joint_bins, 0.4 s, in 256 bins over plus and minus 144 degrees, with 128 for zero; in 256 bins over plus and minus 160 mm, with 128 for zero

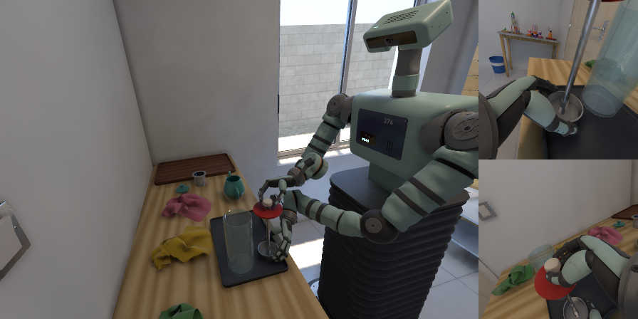R joints 32 9 -46 114 1 -92 151, 492 41 211, 61 68 -42, 74 -67 0, 24, tips 12 21 104, 18 60 106, 3 55 105. L joints 41 0 -61 69 28 -141 -131, 493 46 25, 81 8 -58, 10 -99 0, 68, tips 12 0 104, 18 -81 105, 4 -81 106. Torso joints 286. Base. Camera 690 562 592, -20 -90 -39, -97 24 -6

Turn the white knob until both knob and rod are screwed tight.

128 128 128 128 128 128 128 143 129 119 128 128 136 128 129 138 128 128 128 128 128 128 128 128 255 128 136 127 127 121 127 128 122 128 128 128 128 128
